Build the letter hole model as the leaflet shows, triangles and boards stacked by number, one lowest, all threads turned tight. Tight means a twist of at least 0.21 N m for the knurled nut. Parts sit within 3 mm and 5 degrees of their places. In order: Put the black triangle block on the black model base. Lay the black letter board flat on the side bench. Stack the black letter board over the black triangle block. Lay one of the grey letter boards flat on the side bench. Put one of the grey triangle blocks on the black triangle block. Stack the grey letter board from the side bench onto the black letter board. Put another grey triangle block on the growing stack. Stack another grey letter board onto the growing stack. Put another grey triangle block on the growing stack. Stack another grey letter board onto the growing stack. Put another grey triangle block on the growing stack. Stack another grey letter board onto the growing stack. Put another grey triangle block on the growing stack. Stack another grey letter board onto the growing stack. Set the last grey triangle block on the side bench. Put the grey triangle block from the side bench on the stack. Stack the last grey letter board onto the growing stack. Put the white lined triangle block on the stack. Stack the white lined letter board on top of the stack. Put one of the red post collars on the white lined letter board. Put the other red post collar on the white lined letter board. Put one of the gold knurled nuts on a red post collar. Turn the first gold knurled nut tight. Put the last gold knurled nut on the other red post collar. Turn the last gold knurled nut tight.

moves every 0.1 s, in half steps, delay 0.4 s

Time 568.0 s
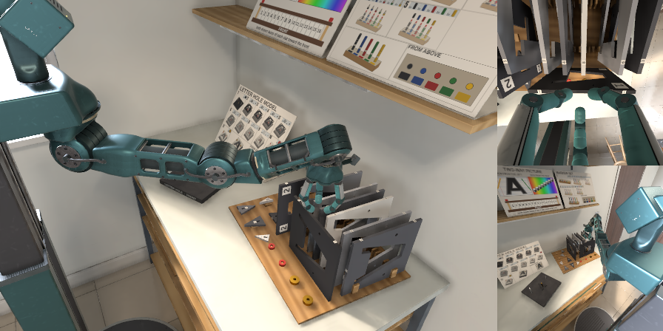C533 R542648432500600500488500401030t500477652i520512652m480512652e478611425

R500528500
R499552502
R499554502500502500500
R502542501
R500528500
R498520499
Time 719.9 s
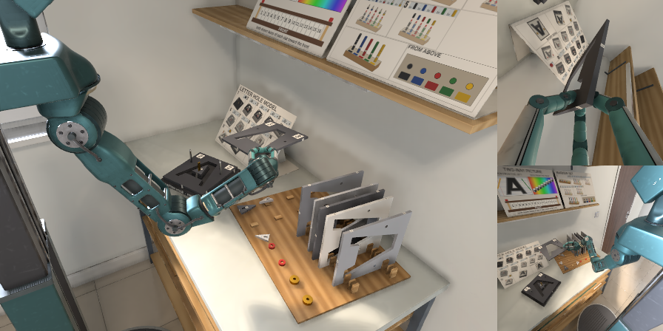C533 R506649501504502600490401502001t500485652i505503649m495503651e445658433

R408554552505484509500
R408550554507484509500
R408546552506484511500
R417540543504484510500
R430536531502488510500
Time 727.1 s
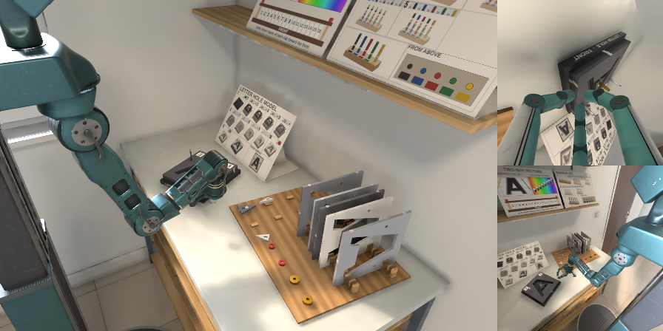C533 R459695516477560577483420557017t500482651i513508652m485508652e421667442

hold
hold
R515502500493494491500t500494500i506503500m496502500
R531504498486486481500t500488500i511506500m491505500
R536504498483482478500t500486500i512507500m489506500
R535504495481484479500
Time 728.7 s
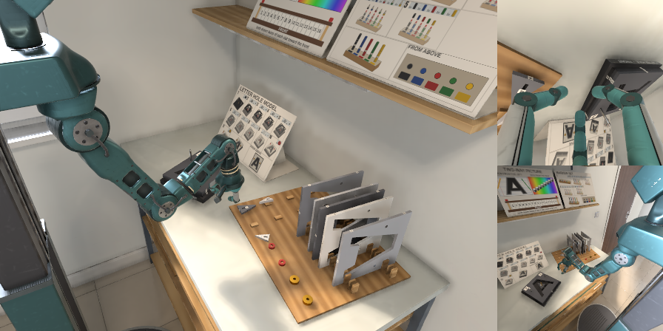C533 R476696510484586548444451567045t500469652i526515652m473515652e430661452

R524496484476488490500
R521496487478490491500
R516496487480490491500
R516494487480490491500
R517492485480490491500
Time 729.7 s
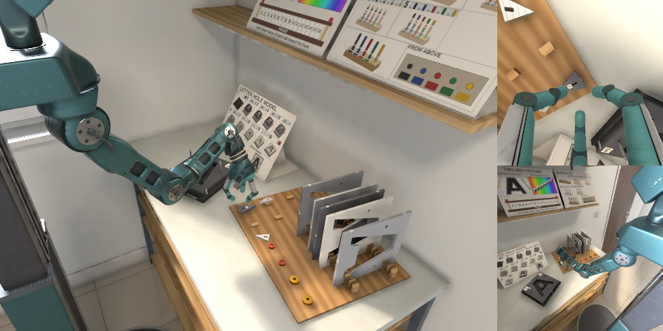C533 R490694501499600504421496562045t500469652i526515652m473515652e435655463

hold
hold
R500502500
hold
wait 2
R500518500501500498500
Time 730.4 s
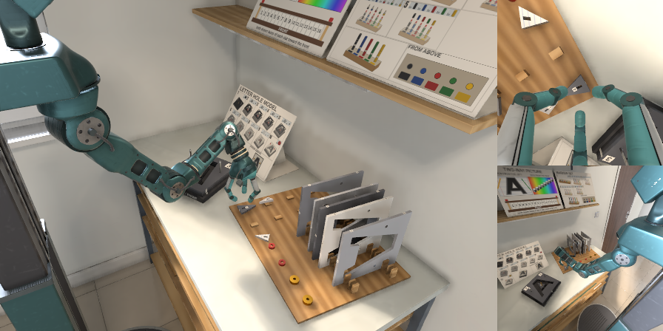C533 R491693500499600500420500560045t500469652i526515652m473515652e435654464

R501534503
R501540503
R501538503
R500538500
R500536500
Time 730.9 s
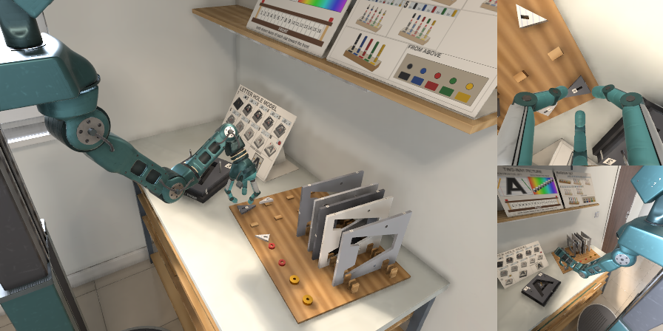C533 R491696500500600500420500560045t500469652i526515652m473515652e435655463

R500530500
R500522500
R500512500
hold
hold
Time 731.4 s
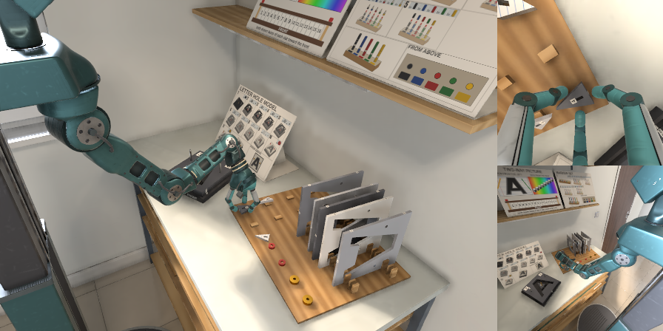C533 R491706500500600500420500560045t500469652i526515652m473515652e434656462

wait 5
Rt500505500i496498500m504498500
hold
R502500501t500505500i496498500m504498500
Rt500505500i496498500m504498500
Rt500505500i496498500m504498500
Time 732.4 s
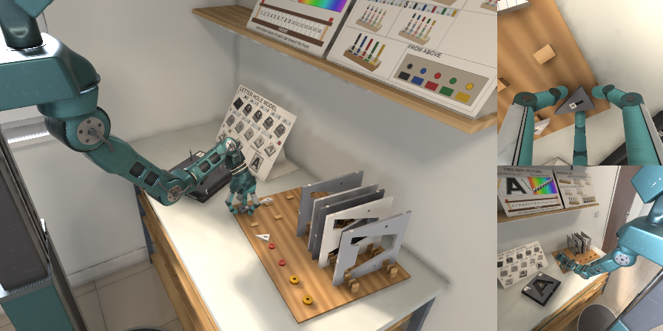C533 R491709500500600500420500560044t500470652i526515652m474515652e433656462

Rt500505500i496498500m504498500
Rt500502499i497498499m503498499
Rt500507496i490494495m510494495
Rt500513494i483490491m517490491
Rt500515493i481489490m519489490
Ri482490491m518490491
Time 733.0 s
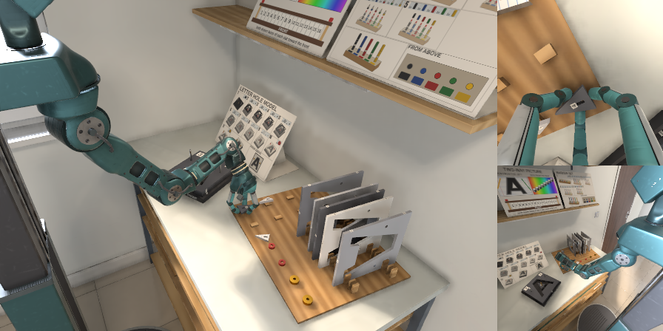C533 R492708501500600500420500560032t500477653i521512653m479512653e434656462

hold
hold
R500490500t500514494
R500476500
R500456500
R501444498
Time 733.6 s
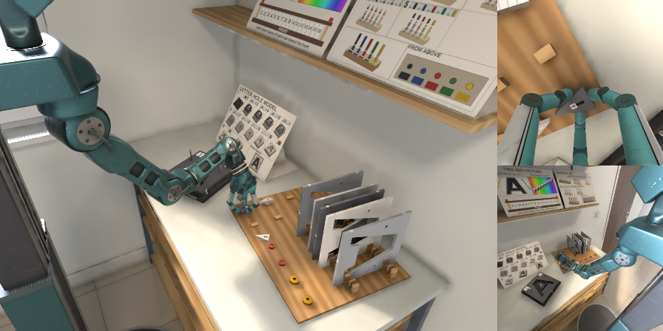C533 R492709501500600500420500560029t500478652i519511652m480512652e434656462

R500460500
R500486500
hold
R500500500
R498498504
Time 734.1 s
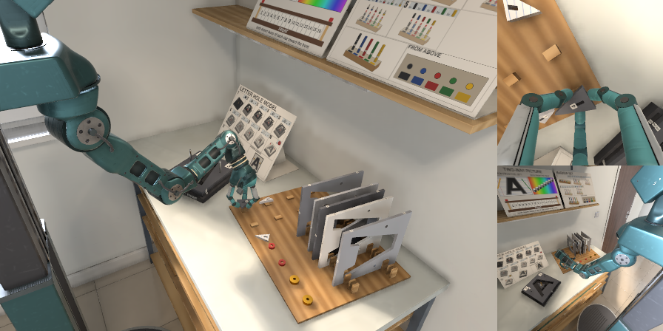C533 R492700500500600500420500560029t500478652i519511652m480512652e434655463

R490492518500496500500
R480486537500490500500
R465478561497484501500
R454470578497480501500
R448464582497478501500
R444464581497478501500
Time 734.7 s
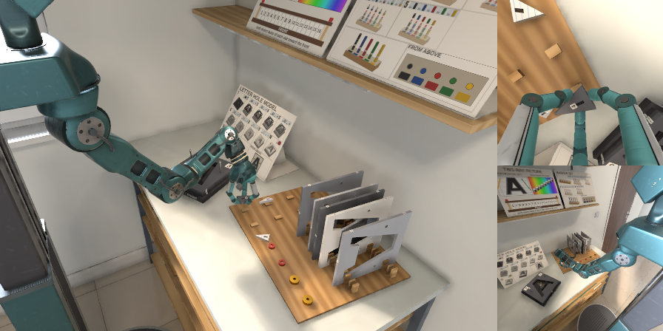C533 R490697503500600500419500559029t500478652i519511652m480512652e434654465

R444464581498478499500
R443466578501478498500
R439468576503478497500
R436470575503478497500
R432478573503478499500
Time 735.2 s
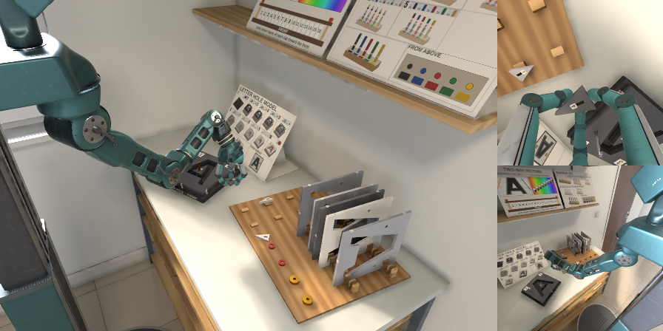C533 R477689523500600497409501542029t500478652i519511652m480512652e429647478

R429486570502478501500i483490491m517489490
R432496558502480501500m517489490
R439500546502482501500m517489491
R454500532504486502500m517489491
R466500523502490501500m517489491
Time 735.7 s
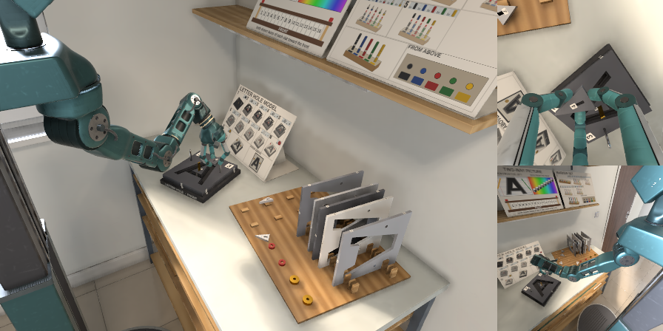C533 R461682542503600499403503525029t500478652i519511652m480512652e422642487

R483500510m517489491
Rm517489491
R502500501501500503500m517489491
Rm517489491
Rm517488491
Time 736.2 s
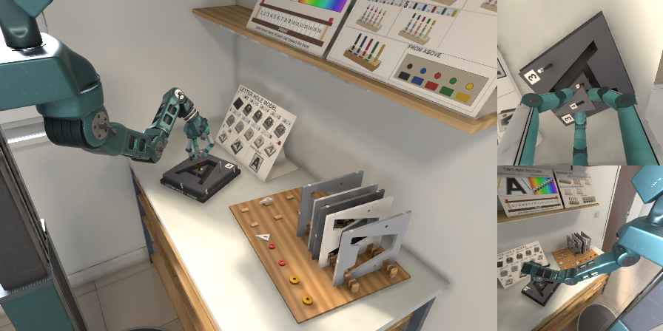C533 R446681553502600500400502510029t500478652i519511652m480512651e414638492

R501502498m517488491
R500522500499500497500m517488491
R500542500m517488491
R498544499499500497500m517488491
R500532500m517488491
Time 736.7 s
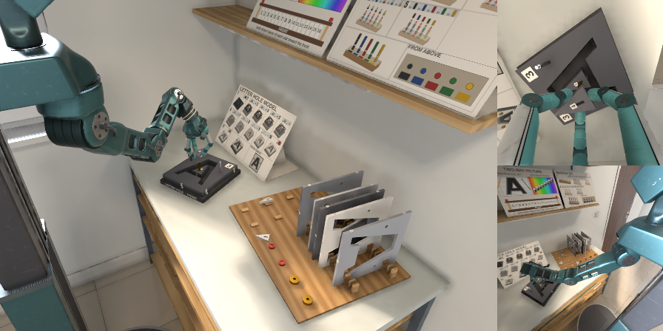C533 R446681554501600501400501510029t500478652i519511652m480511651e415638492

R500520500m517488491
R500514500m517488491
R500512500m517488491
R500512500m517488491
Rm517488491
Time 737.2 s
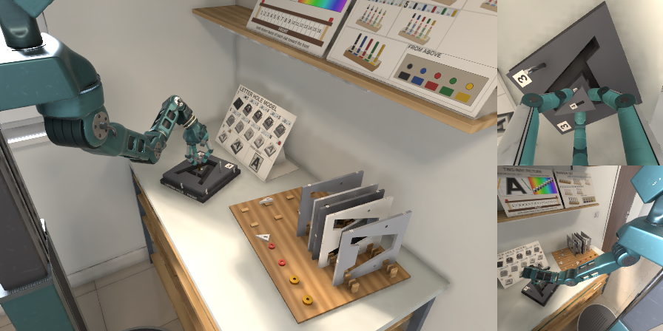C533 R446690554503600500400503509029t500478652i519511652m480512652e414640491

Rm517488491
Rm517488491
Rm517488491
R500502500m517488491
R500512500m517488491
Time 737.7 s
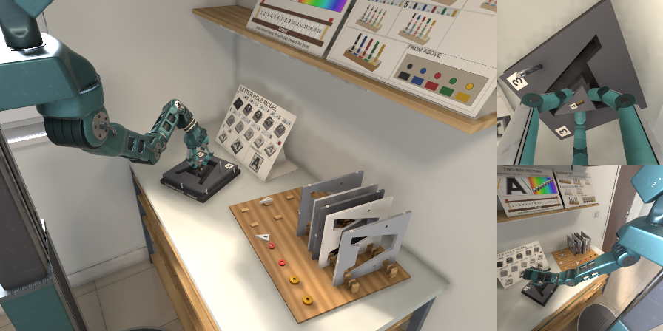C533 R446693554503600500401503510029t500478652i519511652m480512652e414640491

R500524500m517488491
R500530500m517488491
R500528500m517488491
R500522500m517488491
R500516500m516488491
R500510500m516487491
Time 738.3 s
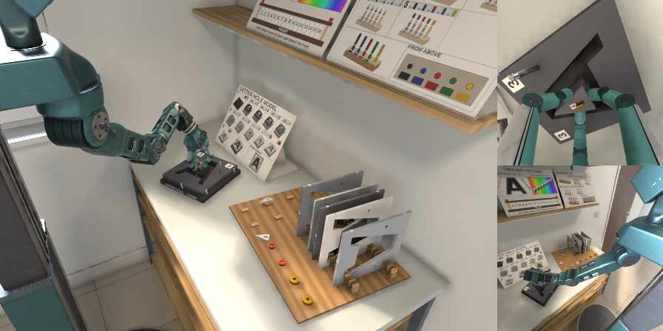C533 R446696554503600500401503510029t500478652i519511652m480512652e414640491

Rm516487491
Rm516487491
Rm516487491
Rt500511496i487492494m513490494
Rt500504499i496497498m504497498
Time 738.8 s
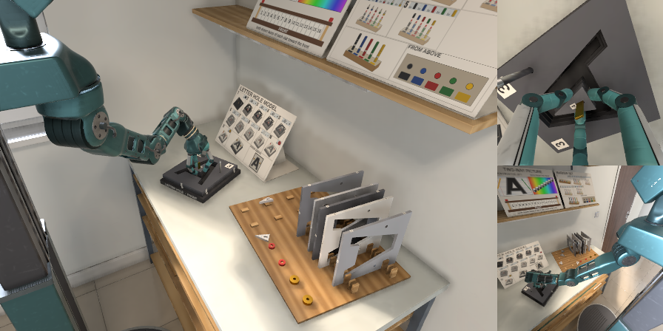C533 R446701554503600500401503510029t500478652i519511652m480512652e414640491

Rt500499500i501500500m499500500
Rt500499500
Rt500498500i501501500m499501500
Rt500498500i502501500m498501500
Rt500497500i503502500m497502500
Rt500497500
Rm499501500
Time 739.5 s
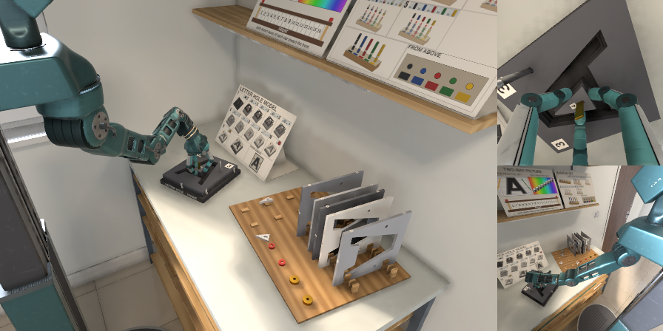C533 R446701554503600500401503510033t500476652i521512652m478513652e414640491

Ri502501500
Rt500499500
hold
R500498500
R501490498
R501478498
R500454500m499500500
R500434500
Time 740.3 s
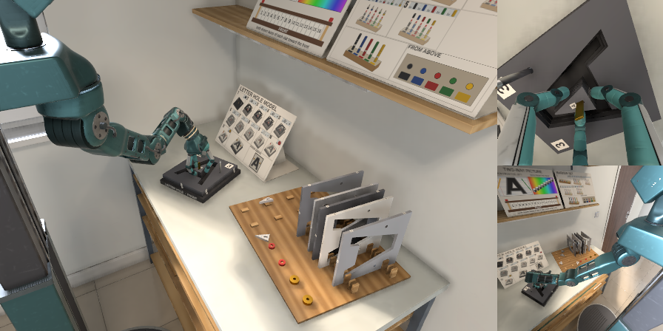C533 R446701554503600500401503510041t500471652i525514652m475514652e414640491

R500424500t500499500
R500428500
R500454500
hold
hold
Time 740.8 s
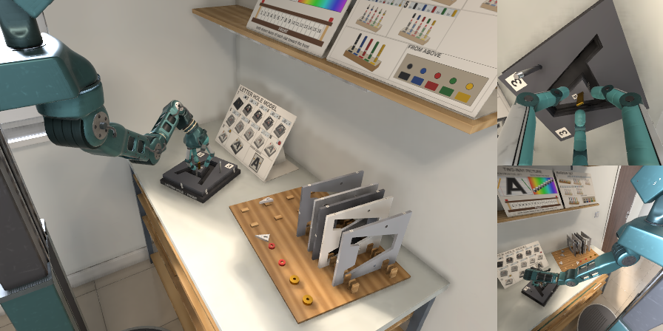C533 R446690553503600500401503510041t500471652i525514652m475514652e414640491

hold
hold
R524496489500506500500t500502500i499499500m502499500
R552490474500514500500t500505500i497498500m503498500
R582486456502522501500
R602480443502526501500t500505500i497498500m504498500
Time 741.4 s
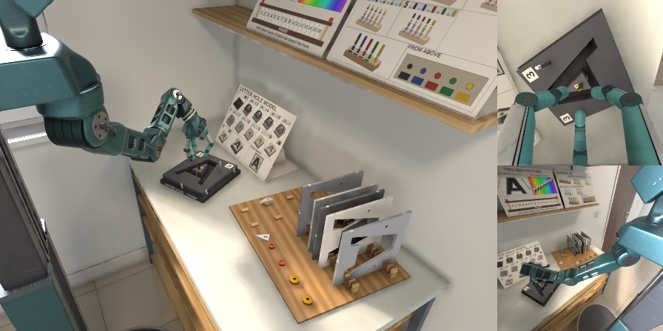C533 R446682553503600500401503510042t500470652i525514652m475515652e414638492

R611478434502528501500t500501500i499500500m501500500
R607474432504528500500t500507497i491495496m509495496
R604474429505528498500t500501500i499499500m501499500
R602472428506528496500t500504499i495497499m505497499
R601470426509528495500t500510496i488493494m512493494
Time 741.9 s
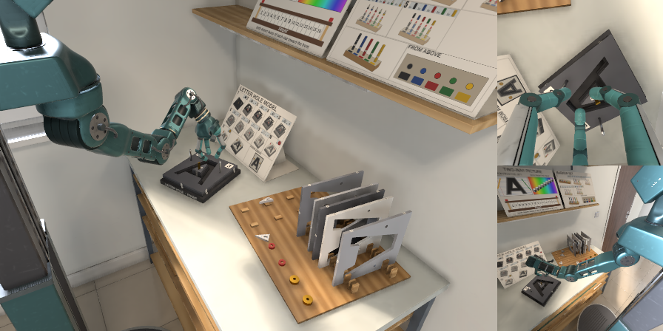C533 R465678544503600501404502526033t500476652i522513652m478512652e426639488

R598468422509528495500t500501500i499500500m501500500
R597466420509526493500t500495502i505503503m495503503
R593466420511524489500
R590464416512524488500
R589464414512524488500
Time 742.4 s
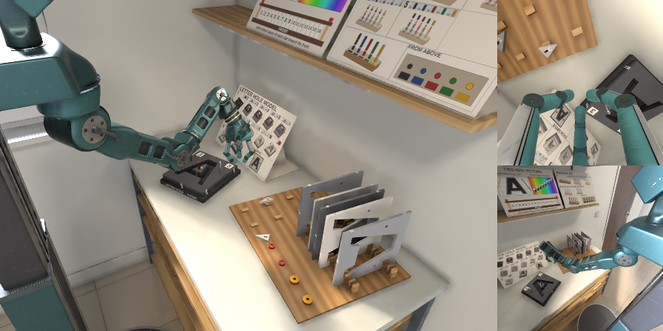C533 R491671527505600506413502548018t500482650i515508650m486508650e438639481

R585462412513524486500
R583460411513524484500
R579460410512522481500
R578460407512522481500
R573462405513522479500
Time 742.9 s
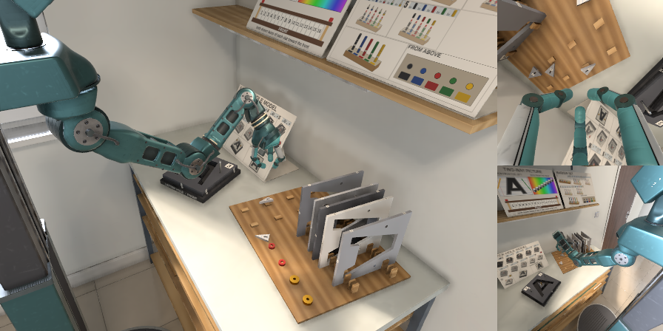C533 R516662505516598514426502568028t500478652i519511652m481511652e451638471

R570464402513522479500
R563474397512520481500
R560482395512520481500
R548494403511520485500
R536502415507516488500
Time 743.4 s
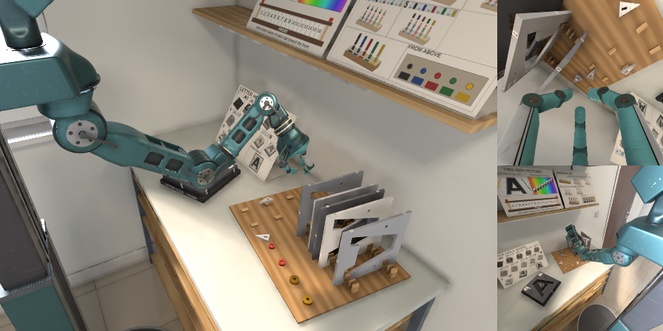C533 R541650478537590522444503583028t500477652i519511652m481511653e463637455

R523506436506512492500
R514506456504508495500
R508504477
hold
hold
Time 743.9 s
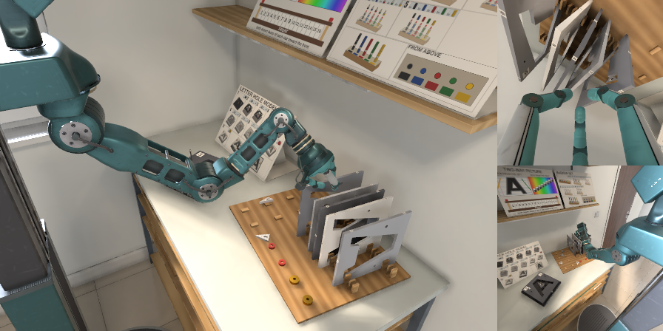C533 R554647455551583523458501591029t500477652i519511652m481511653e466639444

hold
hold
R503530503501502498500
R507558505
R507558505
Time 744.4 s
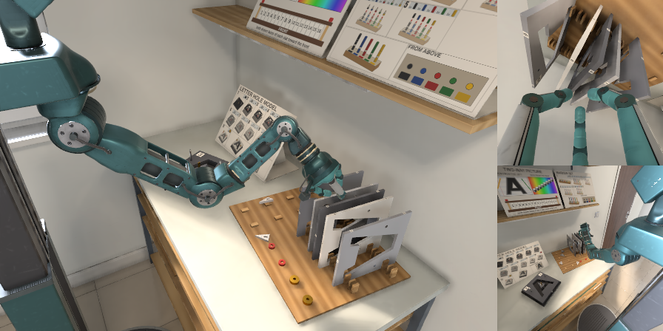C533 R556648448554581523462500592029t500477652i519511652m481511653e466639440

R506540502
R504528502
R502522501
R501518503
R501516503
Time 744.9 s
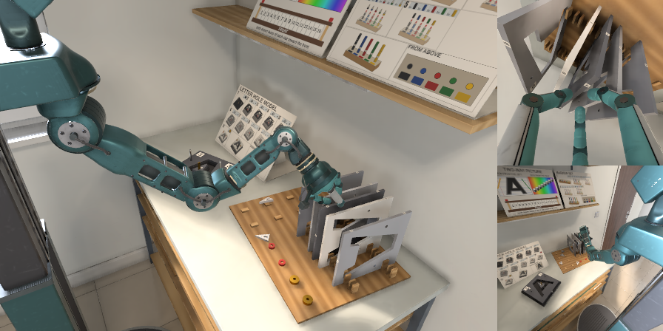C533 R557657449555581522462500593029t500477652i519511652m481511653e463643440

R501510503i501501500
hold
Ri502501500
Rt500498501
Rt500501501i499499501m503499500
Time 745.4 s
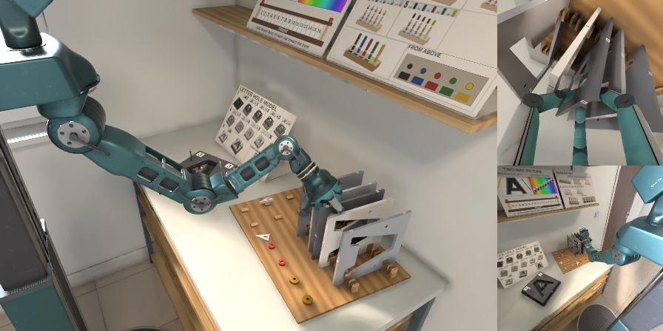C533 R558663449555581522462500593028t500478652i519511652m481511653e462644440

Rt500504501i497498501m504497500
Rm505497500
Rt500505500i495497500m505497500
Rt500506500i495497500m505497500
Rt500506500i495497500m505497500
Rt500501500i495497500m505497500
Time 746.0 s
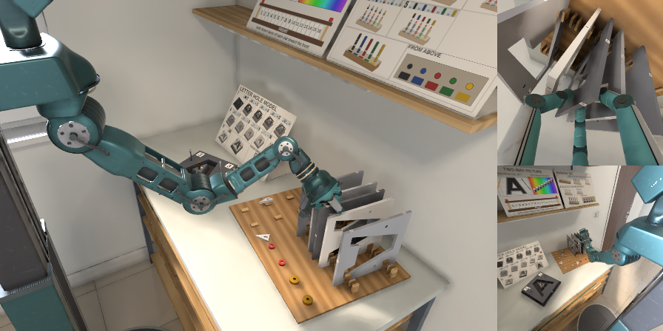C533 R558663449555581522462500593022t500481653i517510653m483510653e462644440

Ri499499499m506497499
Rm507496499
Rm507496499
Rt500509496i491495496m510494494
Rt500522488i476486484m524486481
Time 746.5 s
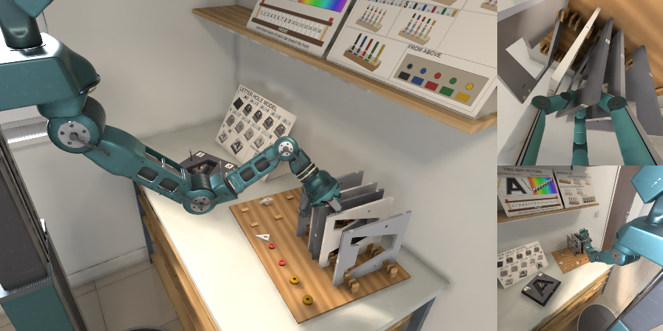C533 R558663449555581522462500593012t500484654i512507654m489507654e461644440

Rt500533478i465480469m535480465
Rt500536475i466481467m536479462
Ri467481466m535480463
Rt500535476i467481467
Rm534480464
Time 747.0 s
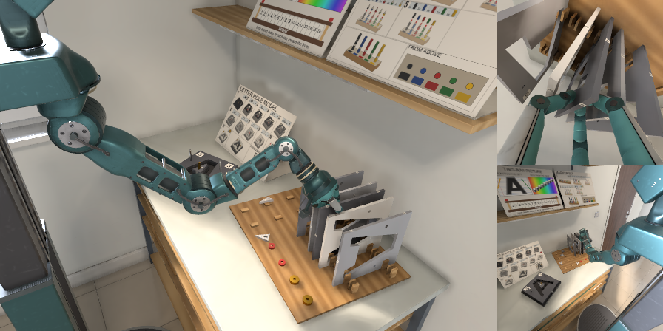C533 R558663449555581522462500593002t500485653i505503650m495503652e461644440

hold
hold
R500490500
R500476500
R500454500
R500442500m535480463
R500458500
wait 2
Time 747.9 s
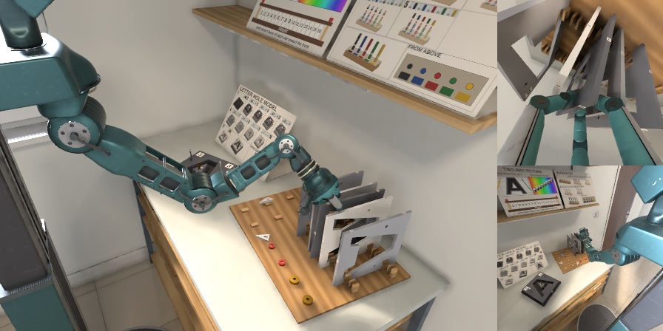C533 R558660449555581522462500593002t500485653i505503650m495503651e462644440

hold
hold
hold
hold
hold
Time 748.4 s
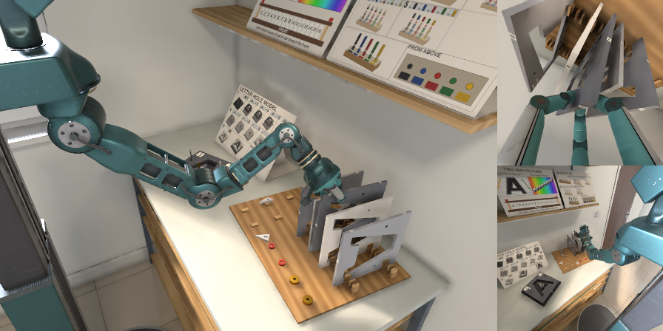C533 R558653449554581522462500593002t500485653i505503650m495503651e465641440

hold
hold
hold
hold
hold
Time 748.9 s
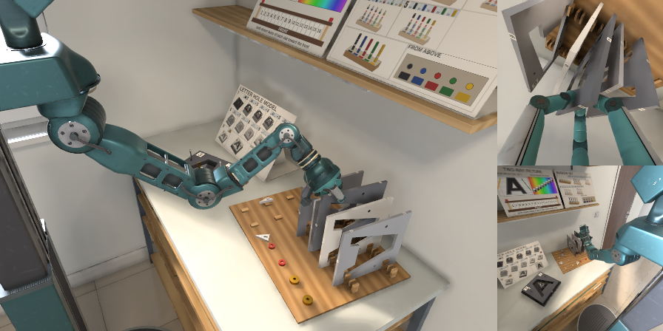C533 R558653449555581522462500593002t500485653i505503650m495503651e465641440

hold
hold
hold
hold
hold
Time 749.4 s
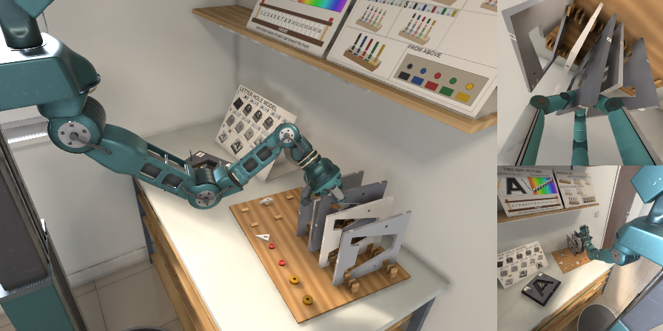C533 R558653449554581522462500593002t500485653i505503650m495503651e465641440

hold
hold
hold
R496476500501500498500
R488450497500500496500
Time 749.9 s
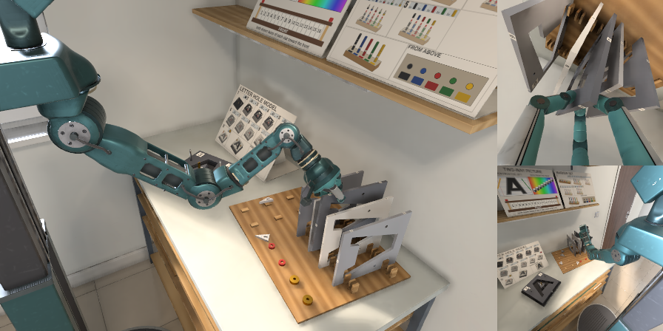C533 R558653449554581522462500593002t500485653i505503650m495503651e465641440

R476424490501500492500
R463410484505500489500
R448408478506500485500
R437414475507500483500
R427424471508500482500
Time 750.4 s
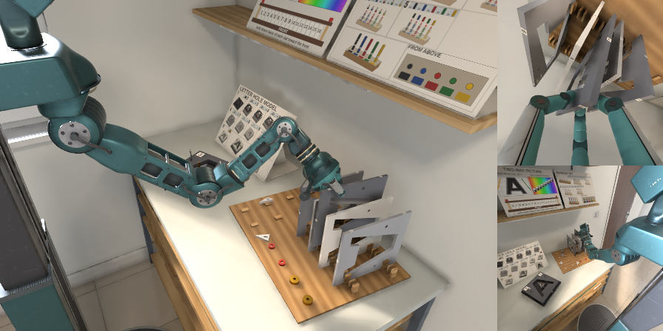C533 R557646449556580522462501593002t500485653i505503650m495503651e466640441

R422430469509500480500
R415442466510500476500
R411452464508498475500
R419468470504494480500
R436480482497490486500
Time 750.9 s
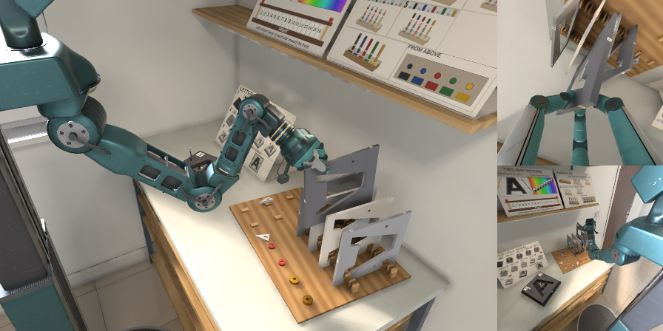C533 R541623442568569527463500593002t500485653i505503650m495503651e465641438

R464486502485482494500
R491490522475472502500
R509488536471468507500
R511486541471466507500
R511484546472464505500
